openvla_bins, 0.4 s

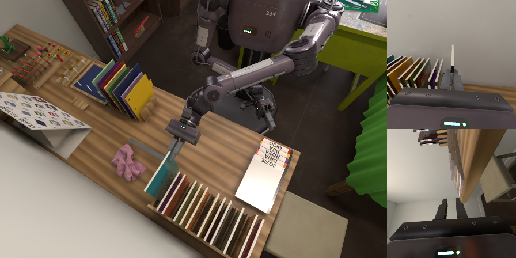R 362 -12 991, 26 86 -44, 8 43 90, 20. L -79 94 722, -47 87 -16, -87 -42 27, 6. Base. Camera 950, -8 -43 -90

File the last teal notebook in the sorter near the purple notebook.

128 128 128 128 128 128 45 118 162 152 127 127 128 1 128 128 128
